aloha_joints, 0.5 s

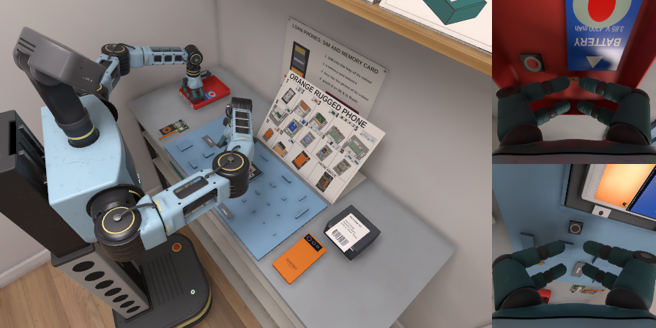R joints 85 -6 -97 59 -81 73 36, 473 131 50, -8 20 -98, -89 -45 -2, 21, tips 19 -18 109, 19 19 109, -19 19 109, -19 -18 109. L joints 71 71 -84 71 -91 84 -80, 449 513 6, -13 -1 -99, 18 -98 -1, 10, tips 19 13 109, 19 -13 109, -19 -13 109, -19 12 109. Torso joints 646. Base. Camera 175 -588 900, 28 56 -78, 90 -44 1
[1.233, 1.241, -1.465, 1.245, -1.593, 1.463, -1.393, 0.09, 0.019, 0.013, 0.109, 0.019, -0.013, 0.109, -0.019, -0.013, 0.109, -0.019, 0.012, 0.109, 1.487, -0.109, -1.689, 1.027, -1.419, 1.281, 0.632, 0.19, 0.019, -0.018, 0.109, 0.019, 0.019, 0.109, -0.019, 0.019, 0.109, -0.019, -0.018, 0.109, 0.646, 0.000, 0.000, 0.000]

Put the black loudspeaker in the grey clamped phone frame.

[1.233, 1.241, -1.465, 1.244, -1.592, 1.464, -1.393, 0.09, 0.019, 0.013, 0.109, 0.019, -0.013, 0.109, -0.019, -0.012, 0.109, -0.019, 0.013, 0.109, 1.434, -0.106, -1.720, 1.018, -1.448, 1.195, 0.811, 0.18, 0.019, -0.018, 0.109, 0.019, 0.019, 0.109, -0.019, 0.019, 0.109, -0.019, -0.019, 0.109, 0.646, 0.000, 0.000, 0.000]
